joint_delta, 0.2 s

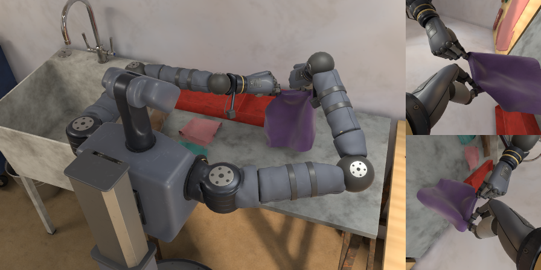R joints 96 63 -67 102 94 -75 -71, 576 -289 300, 70 -23 -67, -1 94 -34, 0, tips 17 41 123, 21 55 125, 7 45 63, -10 43 56, -22 42 51. L joints 89 12 -84 99 29 -44 27, 576 -173 239, 71 -23 -67, -14 88 -45, 0, tips 16 -41 122, 16 -55 124, 7 -45 63, -10 -43 56, -22 -42 51. Torso joints 606. Base. Camera -539 -555 1141, 62 38 -68, 48 -88 -6

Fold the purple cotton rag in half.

R486523501532499512508500t500515494i499484492m500500500r499500500l500500500 L482499500521472482514500t501488495i502514494m500500500r500500500l500500500 B500500500
